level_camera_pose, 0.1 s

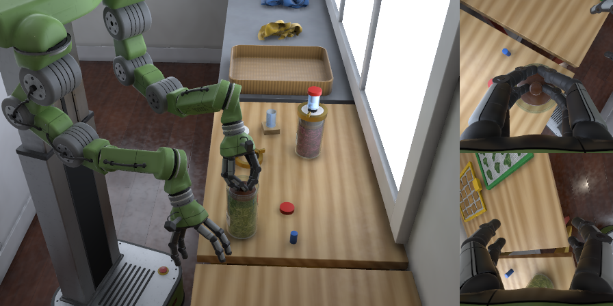R -69 990 867, 30 86 -40, -86 43 28, 116, tips 18 -66 147, 18 66 147, -18 66 147, -18 -66 147. L 43 925 1065, 20 88 -42, -90 0 -43, 0, tips 18 8 146, 18 -5 146, -18 -18 147, -18 17 147. Base. Camera 1111, 0 61 80, 100 0 0
R483748467530586460414543528116t500500500i500500500m500500500r500500500 L511731516520588458410500457000t500500500i500500500m500500500r500500500 B500500500

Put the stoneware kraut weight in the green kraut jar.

R483747467530586460414543528116 L511732516520588458410500457004t500507500i500493500m500500499r500500499
